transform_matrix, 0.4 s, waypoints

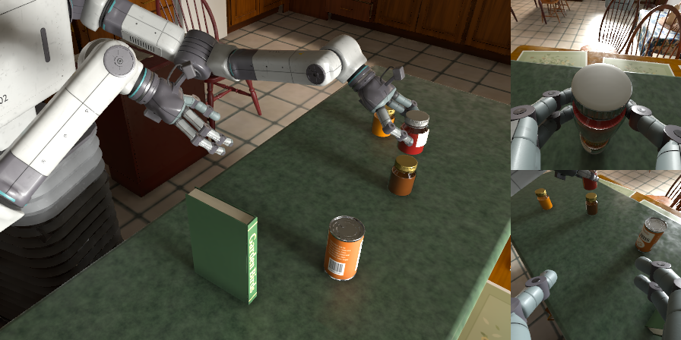R 578 -1 237, 64 42 -64, 55 -84 0, 91, tips 0 -55 146, 12 53 147, -12 53 147. L 931 252 164, 82 -20 -54, -24 -97 0, 50, tips 0 37 145, 12 -29 147, -12 -30 147. Camera 913 -660 709, -29 74 -61, 93 36 0
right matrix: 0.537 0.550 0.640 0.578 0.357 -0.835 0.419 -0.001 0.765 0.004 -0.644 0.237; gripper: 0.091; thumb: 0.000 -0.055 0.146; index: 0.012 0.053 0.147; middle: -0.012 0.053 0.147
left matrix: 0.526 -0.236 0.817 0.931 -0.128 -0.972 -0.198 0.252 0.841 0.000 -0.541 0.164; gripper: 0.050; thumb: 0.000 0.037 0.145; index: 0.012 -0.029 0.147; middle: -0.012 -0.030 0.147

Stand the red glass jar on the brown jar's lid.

right matrix: 0.539 0.544 0.643 0.578 0.352 -0.839 0.414 0.000 0.765 0.003 -0.644 0.238; gripper: 0.092
left matrix: 0.550 -0.236 0.801 0.931 -0.131 -0.972 -0.196 0.250 0.825 0.003 -0.566 0.136; gripper: 0.035; thumb: 0.000 0.004 0.134; index: 0.012 -0.003 0.138; middle: -0.012 -0.003 0.138
